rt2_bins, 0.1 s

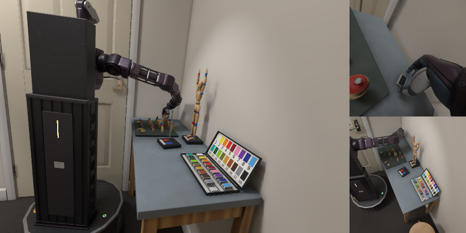R 433 -464 29, 0 0 -100, 74 68 1, 25, tips 12 13 104, 12 65 106, 6 37 62, -9 34 55, -18 33 49. Base. Camera -865 -491 345, 97 -4 -22, -1 -99 12

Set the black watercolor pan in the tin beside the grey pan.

0 128 128 128 128 128 128 175 128 128 128 128 128 128 128 128 128 128 128 128 128 128 128 128 128 128
